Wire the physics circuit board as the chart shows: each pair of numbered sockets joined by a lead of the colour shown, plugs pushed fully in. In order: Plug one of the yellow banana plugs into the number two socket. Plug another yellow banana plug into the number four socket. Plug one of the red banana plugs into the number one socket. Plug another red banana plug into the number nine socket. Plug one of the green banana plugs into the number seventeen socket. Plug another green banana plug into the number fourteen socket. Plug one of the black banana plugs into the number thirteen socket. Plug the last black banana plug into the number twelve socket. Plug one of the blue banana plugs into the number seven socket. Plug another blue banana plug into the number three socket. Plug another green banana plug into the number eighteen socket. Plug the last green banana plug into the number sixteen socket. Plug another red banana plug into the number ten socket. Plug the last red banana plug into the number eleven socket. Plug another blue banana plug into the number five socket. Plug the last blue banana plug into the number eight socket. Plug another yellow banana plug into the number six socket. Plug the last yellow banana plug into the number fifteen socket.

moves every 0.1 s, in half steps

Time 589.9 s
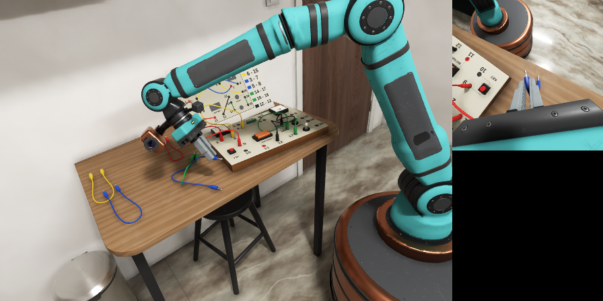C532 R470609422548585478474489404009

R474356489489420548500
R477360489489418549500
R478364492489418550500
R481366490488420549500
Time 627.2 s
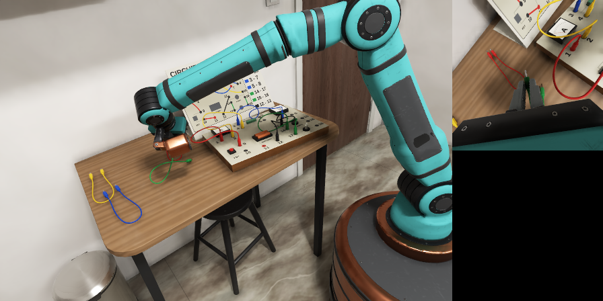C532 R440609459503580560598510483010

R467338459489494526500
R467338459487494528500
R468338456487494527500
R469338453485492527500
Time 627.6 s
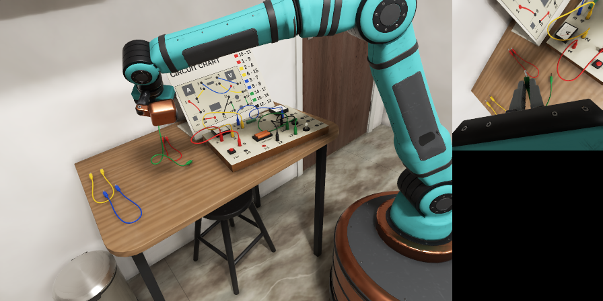C532 R434582452488584554596523484010

R477340445484490526500
R489342437485488524500
R515352421484484521500
R539370407484482515500
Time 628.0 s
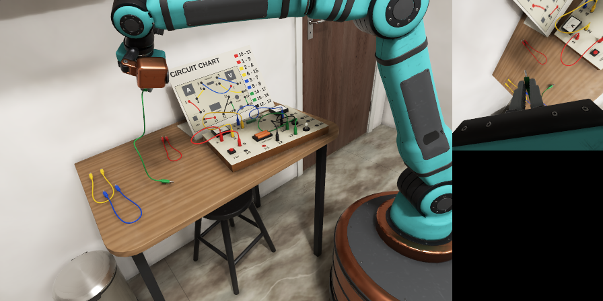C532 R432557440474586544593534489010

R568398393482478508500
R592422386482476504500
R615446389480476499500
R634464398481476495500
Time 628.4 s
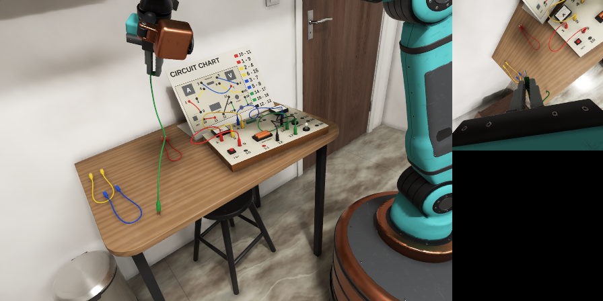C532 R445545424467588533593536497010

R648478419480478492500
R659488438479480489500
R668496463480484488500
R671502485480486489500
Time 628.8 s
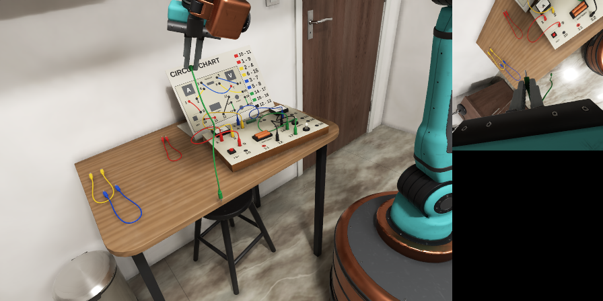C532 R470542413468593519595532504010

R673508505479490491500
R672512519480494490500
R670516530479498491500
R665520537480500491500
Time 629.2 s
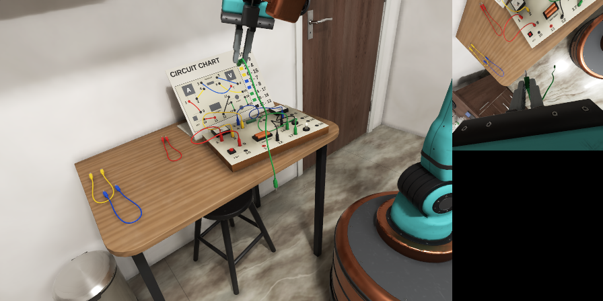C532 R502544416472596505596528505010

R663522546479504495500
R660524554480508495500
R654526563480514498500
R649528568480520499500
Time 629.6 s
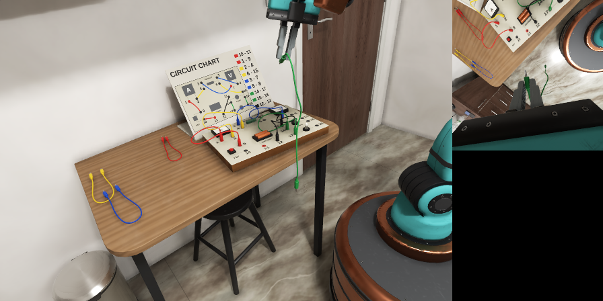C532 R529549426474596494596526497010

R639530573482524500500
R629530573484528502500
R616528570485530504500
R606528566487532504500
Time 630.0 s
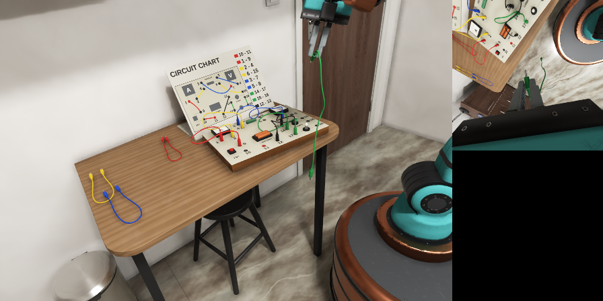C532 R548553436471595488595527482010

R598526563489532504500
R591524559491534505500
R584522556491536505500
R579522554491538505500
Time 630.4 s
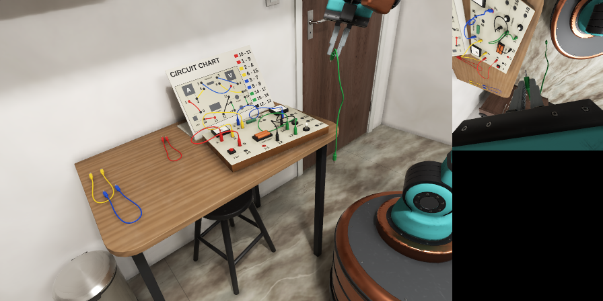C532 R565558448464593488587528460010

R576522553493538505500
R574520551494538505500
R571518550496538506500
R569518549496538506500
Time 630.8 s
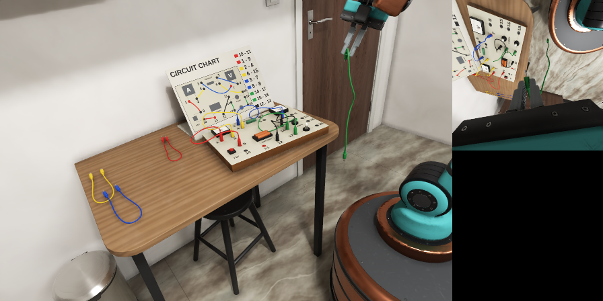C532 R576561455459591491577529443010

R569518549496538506500
R569520550494540506500
R568520551495542507500
R568520553495542505500
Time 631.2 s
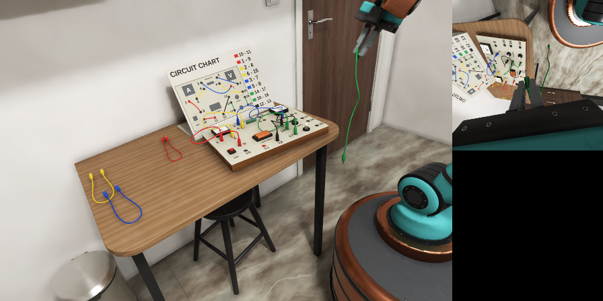C532 R588564463453588498561531427010

R566522559493542505500
R561524568491538506500
R557524573489536505500
R551528585485532507500
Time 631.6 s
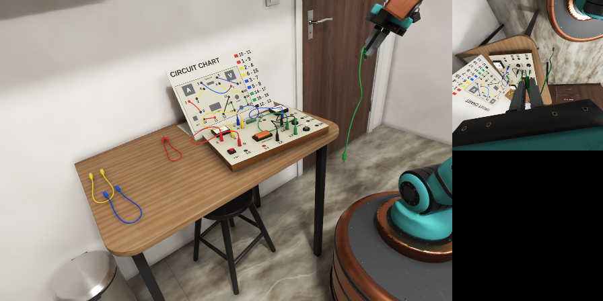C532 R599568475449586505539528412010

R539536609480524509500
R519542633473514514500
R490546649471502514500
R466544650472492517500
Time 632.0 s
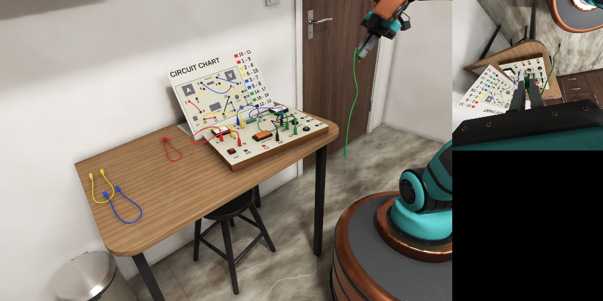C532 R601575496443582496531517407010

R445542644475484518500
R431542630476482518500
R422544603479480516500
R419546567482480512500
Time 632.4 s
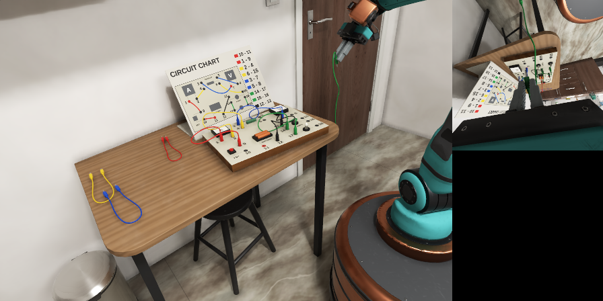C532 R590583517437575478540507409010

R419548516483480511500
R421550465485480510500
R427548415486478512500
R435548377487478512500
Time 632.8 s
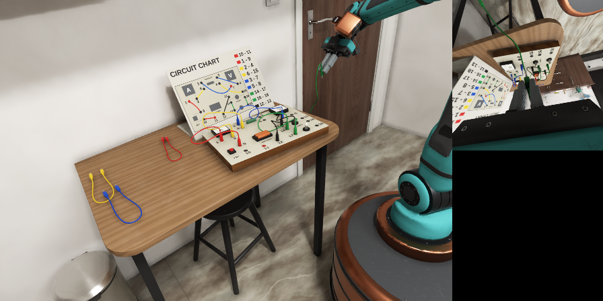C532 R577592512437568464551502414010

R442548354489482510500
R445550347491486508500
R451556351
R458564368
